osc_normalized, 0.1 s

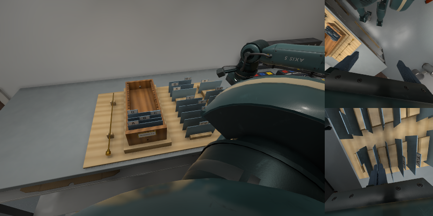R 179 -578 109, 0 0 -100, 82 -58 0, 1. L 311 166 513, 0 0 -100, 0 100 0, 110. Base. Head -46 44. Camera 86 -60 496, 49 -52 -70, -72 -69 0

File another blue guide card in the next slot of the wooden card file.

[0.003, 0.006, 0.148, 0.000, 0.000, 0.000, 1.00, 0.000, 0.000, 0.000, 0.000, 0.000, 0.000, -1.00, 0.000, 0.000, 0.000, 0.000, 0.000]
